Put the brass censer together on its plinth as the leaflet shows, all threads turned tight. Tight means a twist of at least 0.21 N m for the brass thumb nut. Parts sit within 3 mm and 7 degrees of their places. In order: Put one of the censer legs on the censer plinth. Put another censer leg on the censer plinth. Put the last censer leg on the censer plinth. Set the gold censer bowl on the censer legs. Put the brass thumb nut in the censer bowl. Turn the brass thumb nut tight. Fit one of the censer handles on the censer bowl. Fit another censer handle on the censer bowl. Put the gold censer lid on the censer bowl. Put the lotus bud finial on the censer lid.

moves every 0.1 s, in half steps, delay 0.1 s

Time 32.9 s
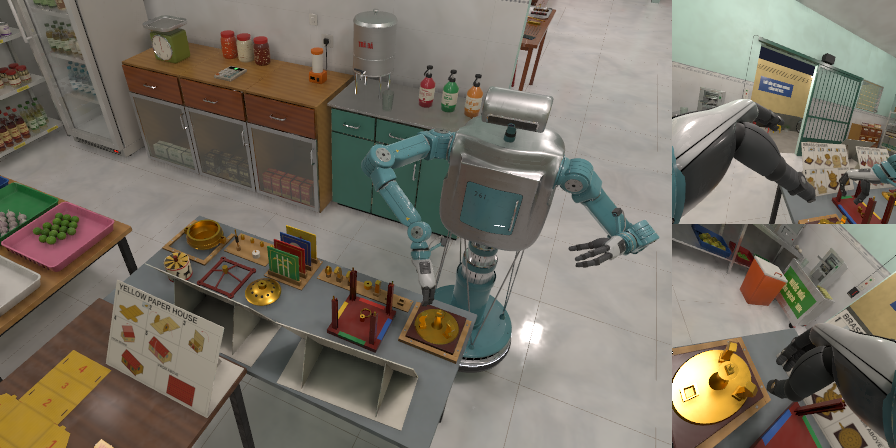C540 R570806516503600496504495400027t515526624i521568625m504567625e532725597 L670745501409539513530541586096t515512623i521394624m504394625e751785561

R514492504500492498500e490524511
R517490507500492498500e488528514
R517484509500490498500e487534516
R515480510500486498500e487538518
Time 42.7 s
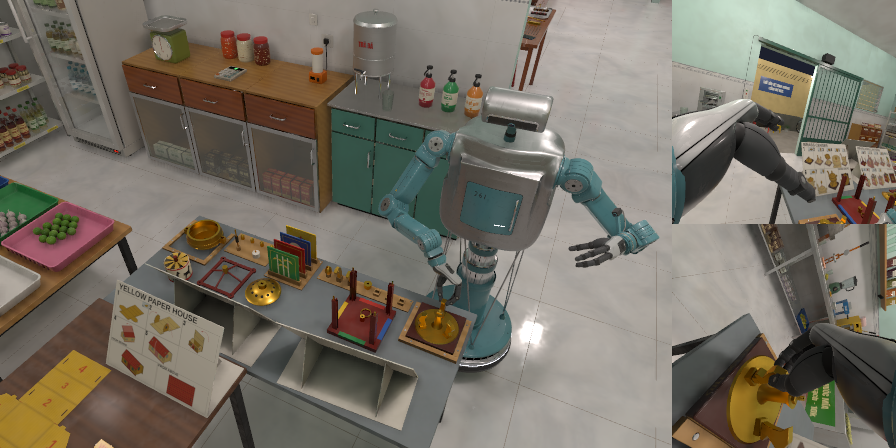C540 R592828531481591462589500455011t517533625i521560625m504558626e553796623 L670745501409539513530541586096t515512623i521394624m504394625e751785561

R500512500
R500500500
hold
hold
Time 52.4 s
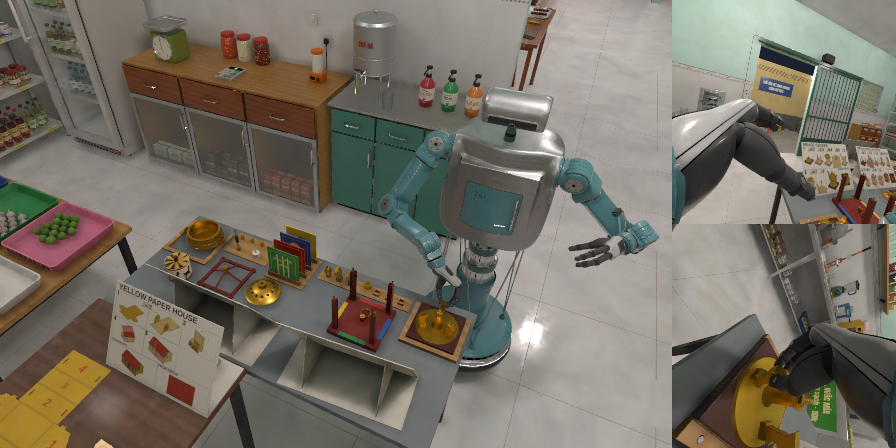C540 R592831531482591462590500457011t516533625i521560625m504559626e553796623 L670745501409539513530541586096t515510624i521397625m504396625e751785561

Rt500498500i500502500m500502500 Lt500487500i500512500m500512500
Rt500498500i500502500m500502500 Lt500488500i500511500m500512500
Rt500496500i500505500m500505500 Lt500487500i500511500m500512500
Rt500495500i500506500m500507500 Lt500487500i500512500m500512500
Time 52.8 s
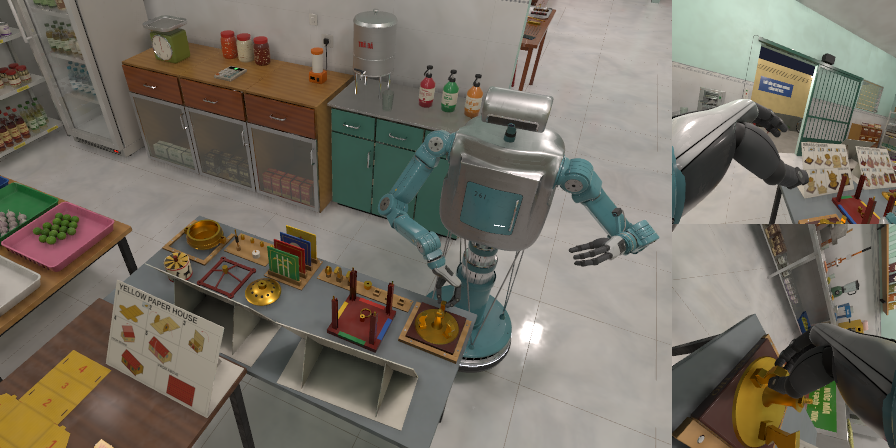C540 R592831532482591462590500457016t515530625i521562625m504561626e553796623 L670745501409539513530541586066t515493624i521414626m504412625e751785561

Ri500504500 Lt500489500i500512500m500512500
Rt500498500 Lt500499500i500502500m500501500
Lt501488498i500508498m500504499
Lt500499500i500502500m500504500
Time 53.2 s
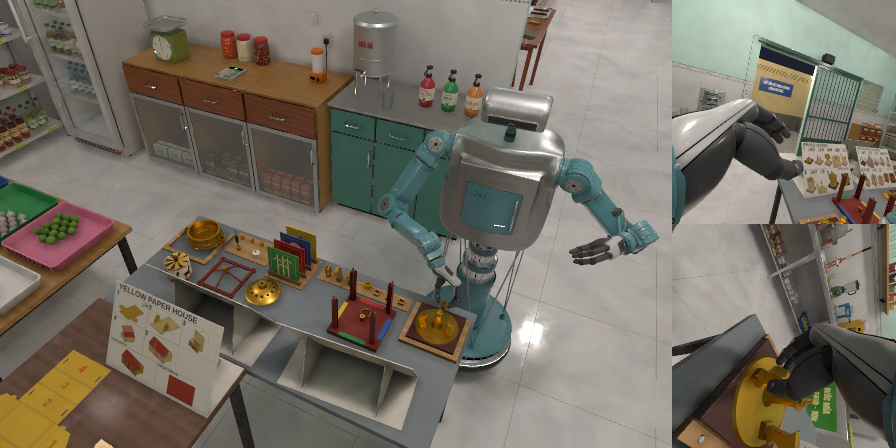C540 R592831532482591462590500457026t515526625i521567625m504568626e553796623 L670745501409539513530541586041t515481624i521426626m504425625e751785561

Li500501500m500502500
Lt500490498i500508499m500504499
Rm501499499 Lt500501500i500500501m500501500
L485506506499502496500t500495499i500504499m500503499
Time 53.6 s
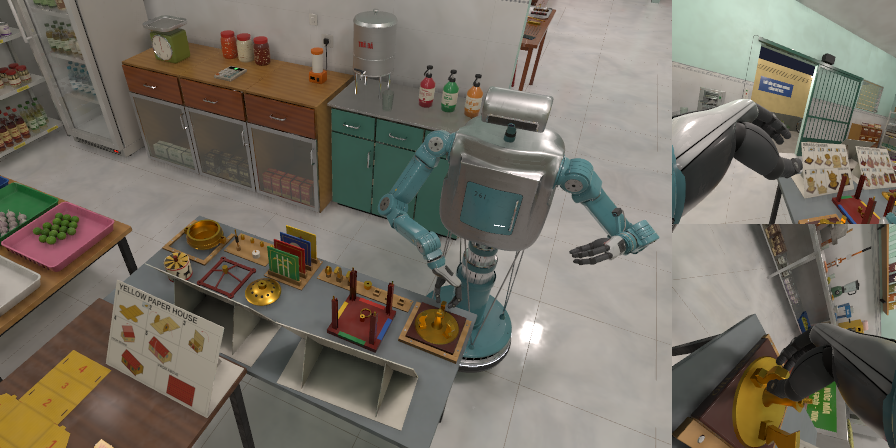C540 R592831532482591462590500457027t515526625i521567625m504568626e553796623 L670745501409539513530541586034t515477624i521430625m504427625e751785561

Rt500501500 L465512515499506492500t499505501i500496501m500500501
L439520527497510483500i500497500
L415526537496516475500
R500494500 L398532544493520468500
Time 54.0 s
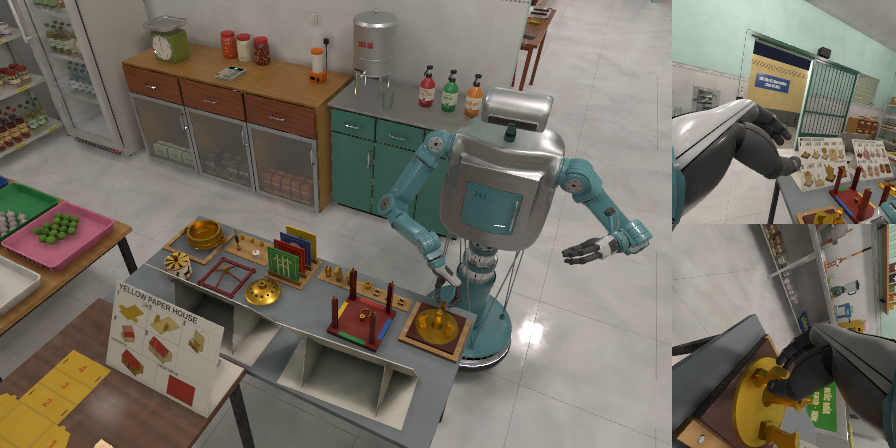C540 R592831532481590462590500457026t515526625i521567625m504567625e553796623 L663748504412545516536540585032t515476624i521430625m504429625e751783559

R500486500 L391534547491522466500t500501500e486442409
R500476500 L395534548487522466500e451464403
R500470500 L397532546485522467500e408502406
R496462501 L395530546483522467500e375516411
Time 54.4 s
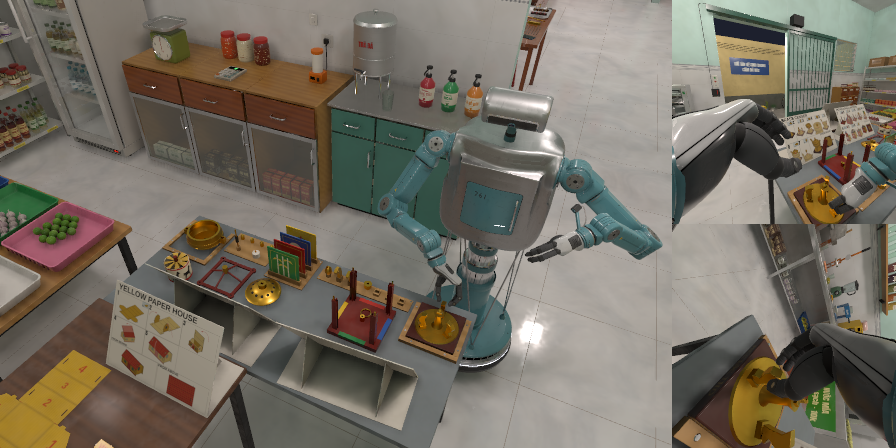C540 R592828532481590462590501457025t515527625i521567625m504567625e552795623 L642756514429566525557533575034t515478624i521428625m504429625e748772541

R481450505500496500500 L385532550481526465500e352508413
R462436512500488498500t500496499i500504500m500504500 L378534555476528462500e338492423
R431428523502480498500m500505500 L375538559470530461500e329482442
R404424531504474499500t500496500i500504500 L375538561466532460500
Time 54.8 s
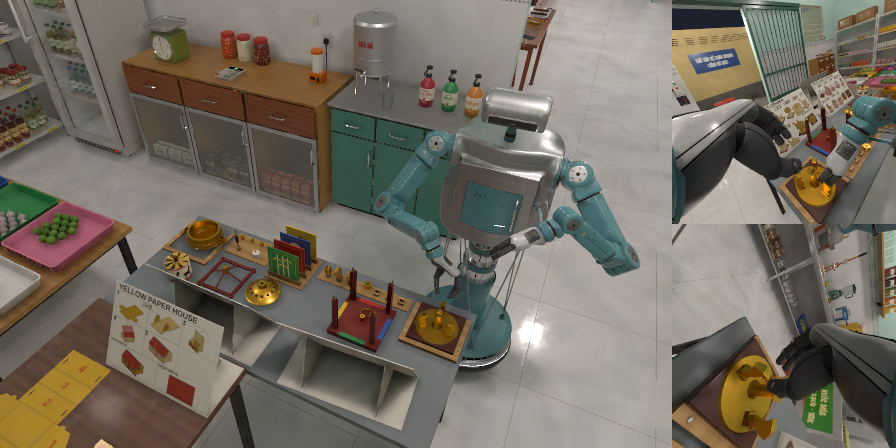C540 R588817533483591461592500461027t515526625i521568625m504568625e547792622 L620764525453585525577525558035t515478624i521428625m504429625e719774523

R389426535504470499500 L375540561462532461500
R383430536504470499500 L377542561457534465500
R381434537504470499500 L378544563452536468500
R381436537504474499500 L385544562450536472500
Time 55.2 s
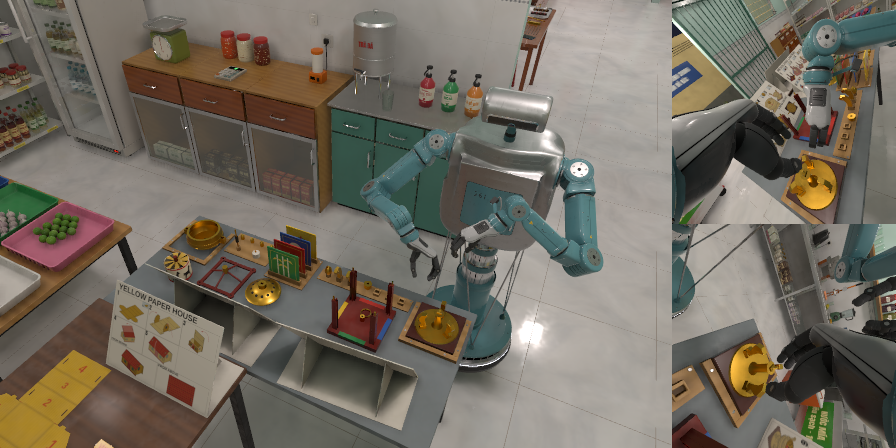C540 R567802540491592461598500480035t515522624i521572625m504572625e534779626 L595773536483598508593514533035t515478624i521428625m504429625e684767518

R387438536504480499500 L400544557449534478500
R402444531504484499500 L422540546452532482500e412450530
R427458523 L448532532461526488500e445448515
R453472515502496500500 L473522516473518494500e470458507
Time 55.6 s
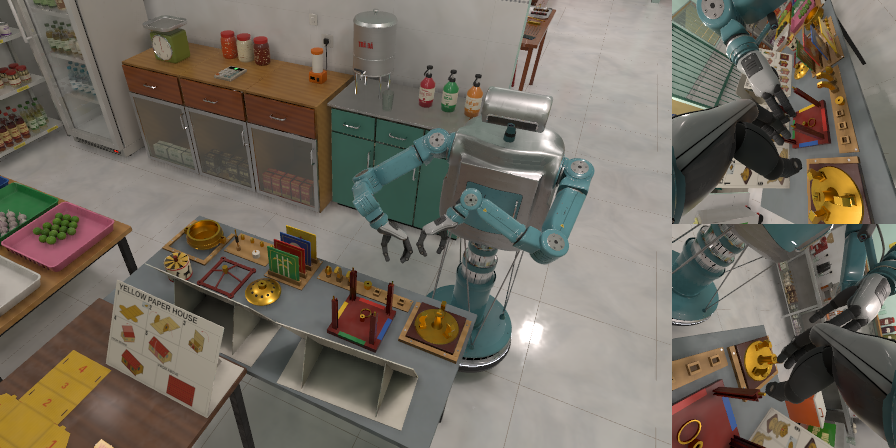C540 R544789547499592462600499496035t515522624i521572625m504572625e527768628 L575782546499597475600503506035t515478624i521428625m504429625e660757525

R479486507 L489512508486510498500e489480502
R494494501
hold
hold
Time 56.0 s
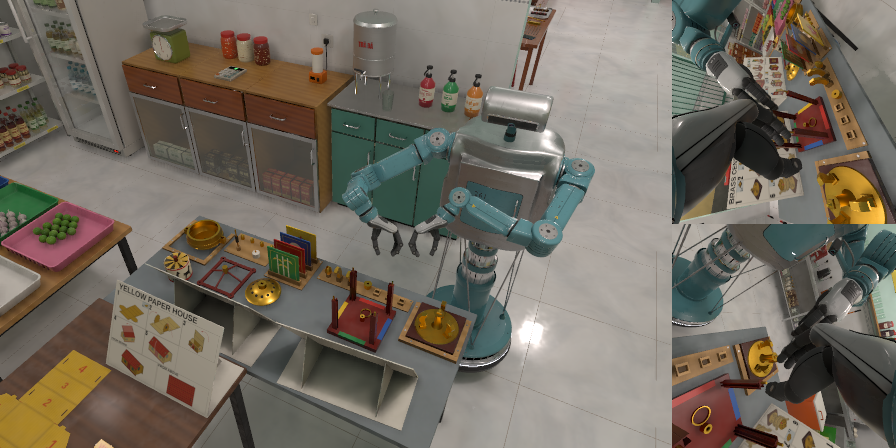C540 R538785549500593463600500498035t515522624i521572625m504572625e525765628 L571785548500593462600500498035t515478624i521428625m504429625e656752526

hold
B500497500
B500491500
B501485500
B501480500
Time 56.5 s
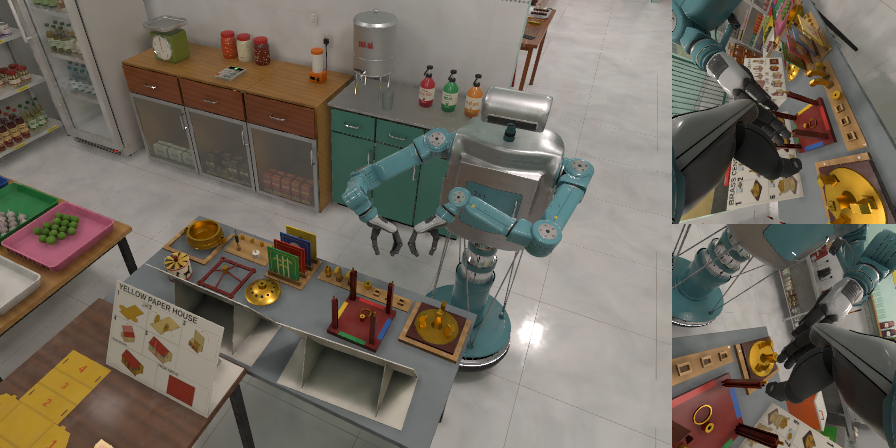C540 R537785550499593463600500498035t515522624i521572625m504572625e524765629 L570785549499593463600500497035t515478624i521428625m504429625e654752526

B501476500
B501471500
B502466500
B502461499
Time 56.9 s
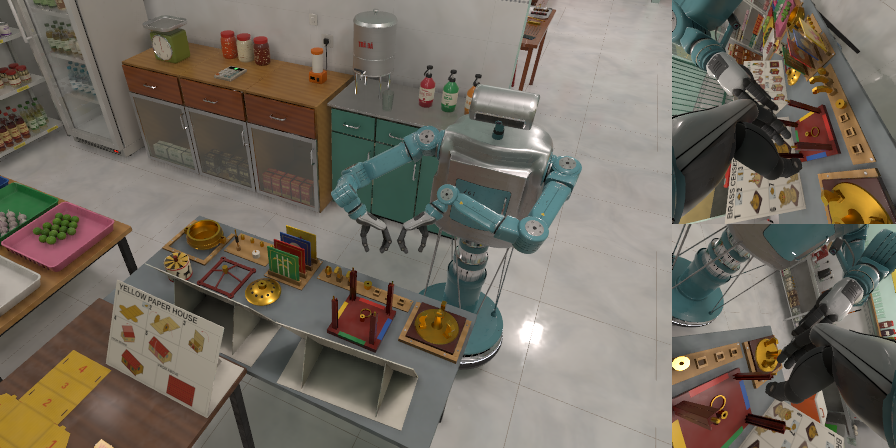C540 R527785554499593463600500498035t515522624i521572625m504572625e514765633 L561785553499593463600500497035t515478624i521428625m504429625e645752531

B502456499
B502452500
B502448500
B502445500
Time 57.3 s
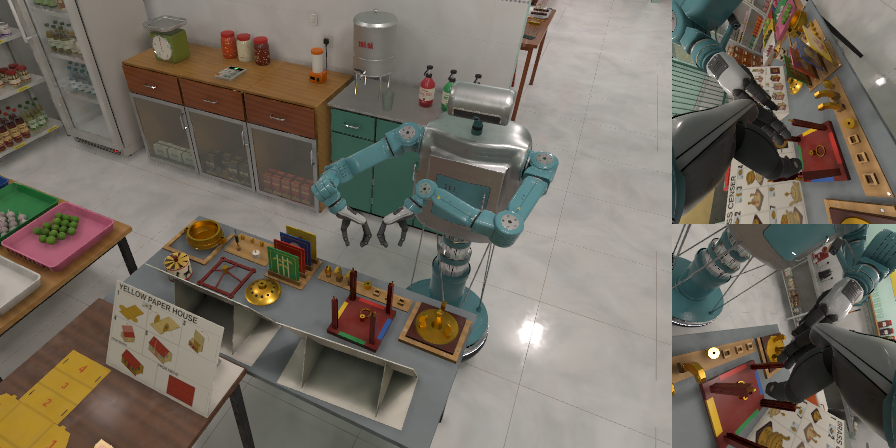C540 R510785563499593463600500497035t515522624i521572625m504572625e497765641 L543785561499593463600500497035t515478624i521428625m504429625e627752539

B503442499
L500500500 B503438499
B503435500
B503433500
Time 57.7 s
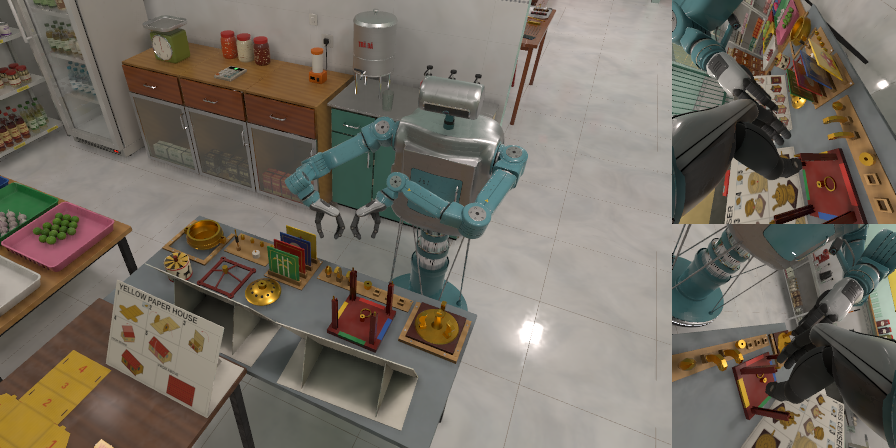C540 R486785574499593463600500497035t515522624i521572625m504572625e474765653 L520785572499593463600500497035t515478624i521428625m504429625e604752550

B503432499
B503430499
B503428500
B504427500
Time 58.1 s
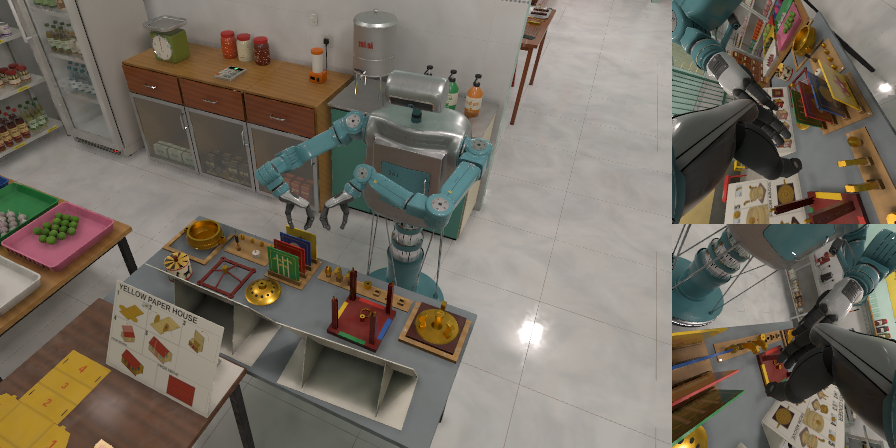C540 R459785587499593463600500497035t515522624i521572625m504572625e446765666 L492785586499593463600500497035t515478624i521428625m504429625e576752563

B504427499
B503427499
B503428500
B503428500
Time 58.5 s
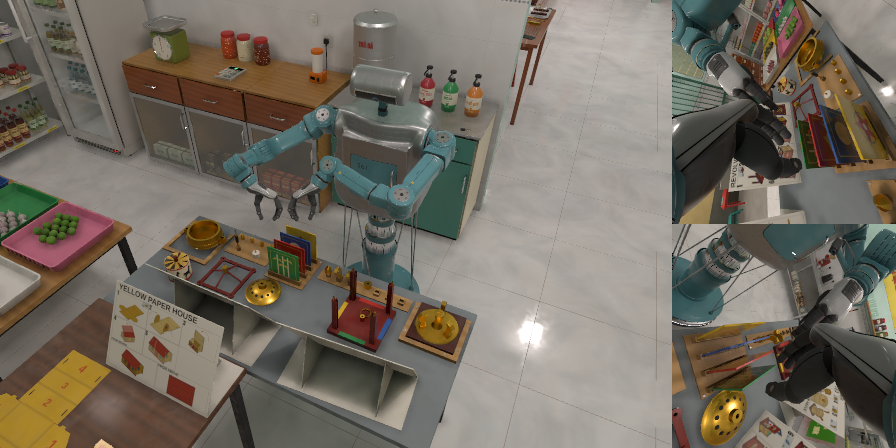C540 R429785601499593463600500497035t515522624i521572625m504572625e417765680 L462785599499593463600500497035t515478624i521428625m504429625e547752577

B503429499
B503431499
B503433500
B503435500
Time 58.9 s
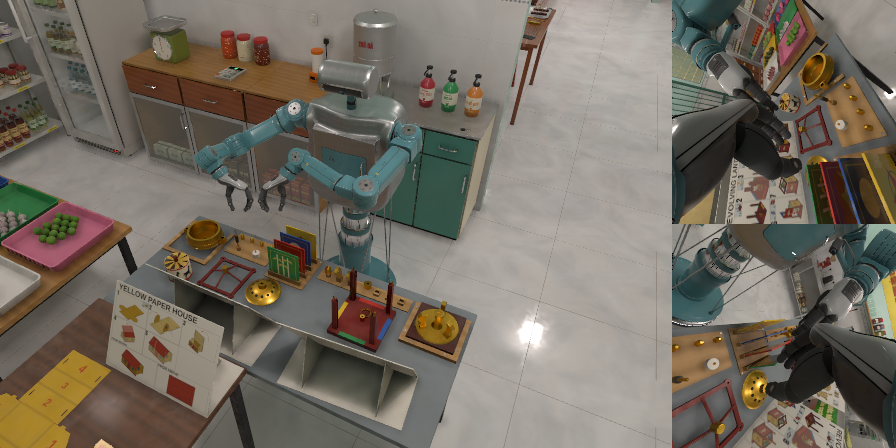C540 R401785615499593463600500497035t515522624i521572625m504572625e389765694 L434785613499593463600500497035t515478624i521428625m504429625e518752590

B503437500
B503440499
B503443499
B502447500
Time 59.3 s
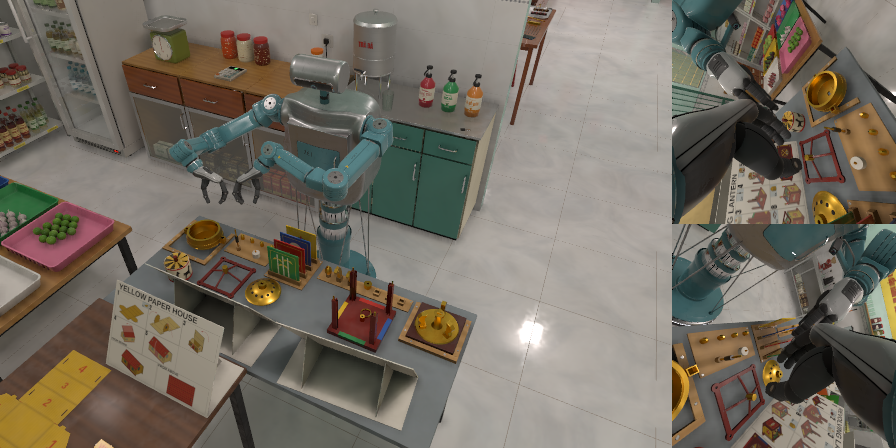C540 R375785627499593463600500497035t515522624i521572625m504572625e363765706 L408785626499593463600500497035t515478624i521428625m504429625e493752602

B502451500
B502455500
B502460500
B502464500
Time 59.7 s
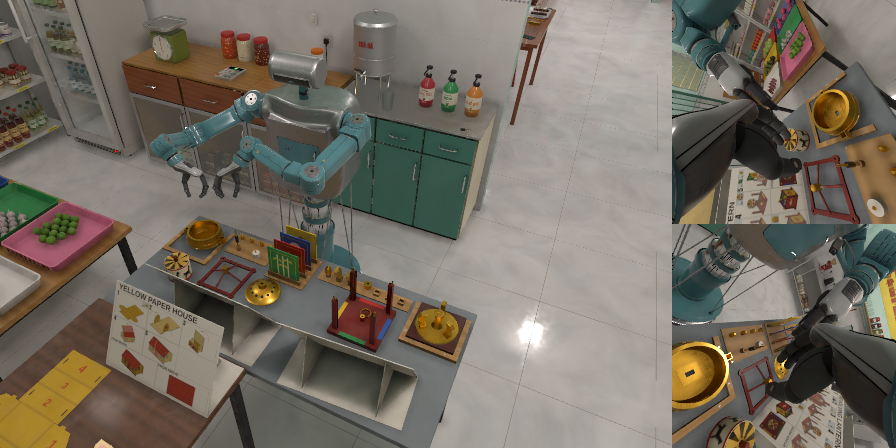C540 R355785637499593463600500497035t515522624i521572625m504572625e343765716 L388785635499593463600500497035t515478624i521428625m504429625e473752612

B501469499
B501474499
B501479500
B501484500
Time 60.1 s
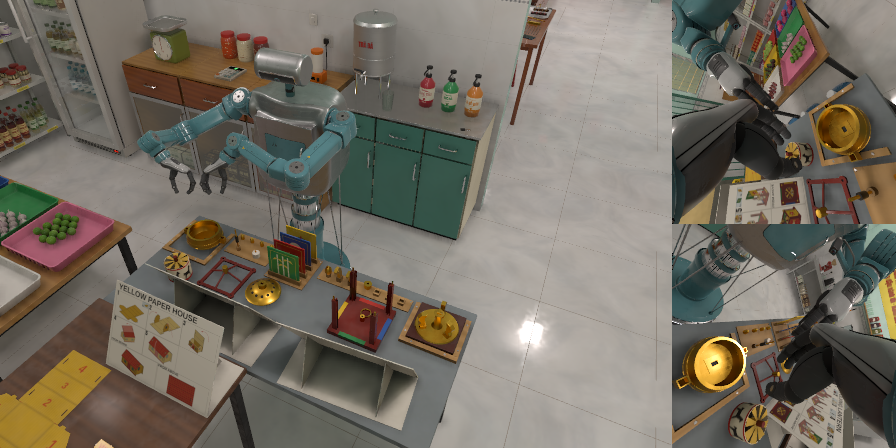C540 R342785643499593463600500496035t515522624i521572625m504572625e331765722 L376785642499593462600500496035t515478624i521428625m504429625e460752618

B500489500
hold
hold
hold
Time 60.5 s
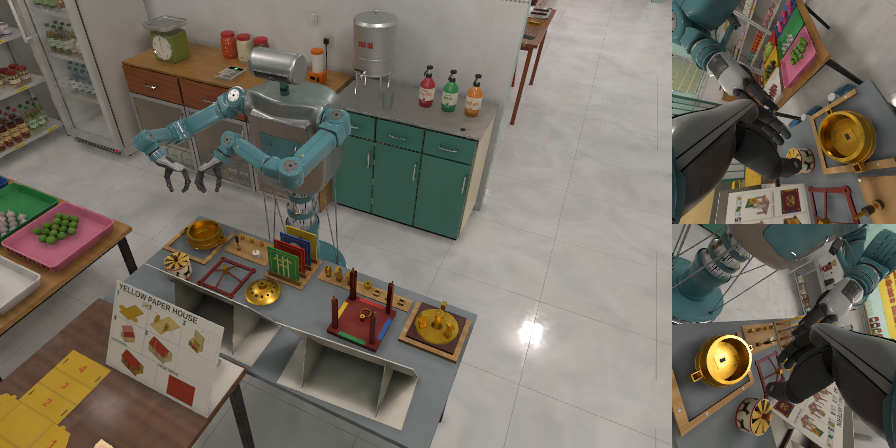C540 R338785645499593463600499496035t515522624i521572625m504572625e326765724 L371785644499593462600500496035t515478624i521428625m504429625e455752620

hold
hold
hold
hold
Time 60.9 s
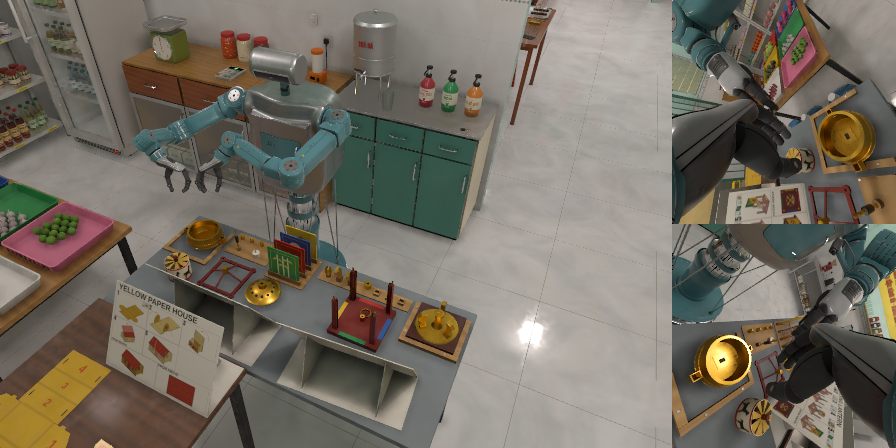C540 R338785645499593463600500496035t515522624i521572625m504572625e326765724 L371785644499593463600500496035t515478624i521428625m504429625e456752620

R500520498 L500520500e503496496
R500544498 L500544498e507498495
R501572496 L501572496e511518498
R501594492 L501594494e513548506
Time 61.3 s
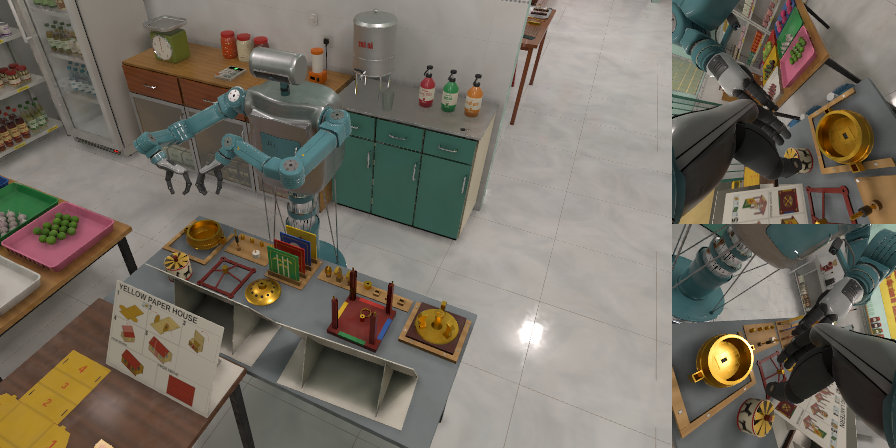C540 R338790645499593463600500497035t515522624i521572625m504572625e327766725 L371789643499593462600500496035t515478624i521428625m504429625e456751620

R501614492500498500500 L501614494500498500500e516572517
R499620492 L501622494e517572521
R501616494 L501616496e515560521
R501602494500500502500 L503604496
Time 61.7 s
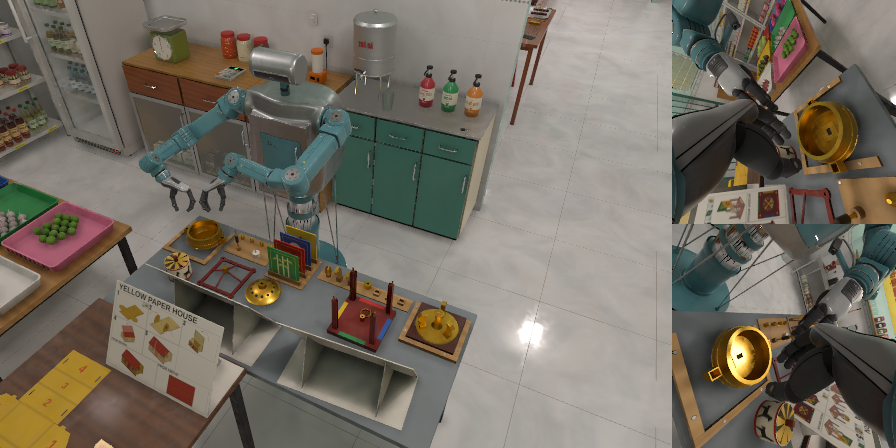C540 R338812643500593463600499497035t515522624i521572625m504572625e331774725 L372812642500593463600499497035t515478624i521428625m504429625e459764623

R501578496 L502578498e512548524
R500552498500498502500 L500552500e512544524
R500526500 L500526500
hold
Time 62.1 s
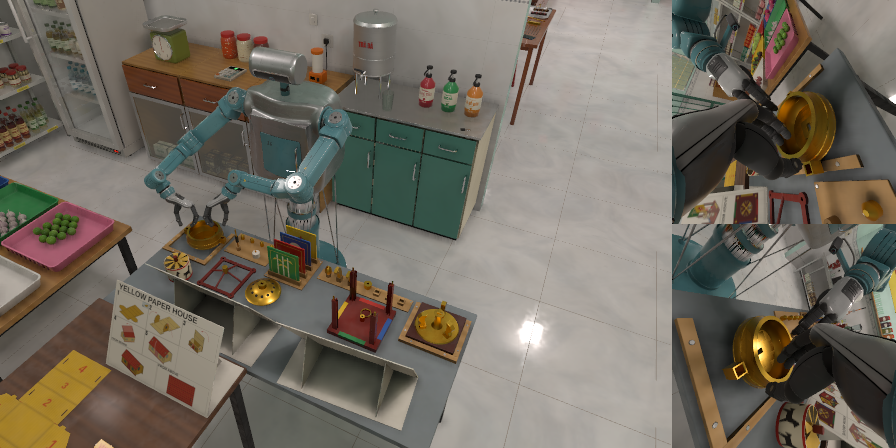C540 R338829642499593463600500498035t515522624i521572625m504572625e335779724 L372829642500593463600499497035t515478624i521428625m504429625e461774628

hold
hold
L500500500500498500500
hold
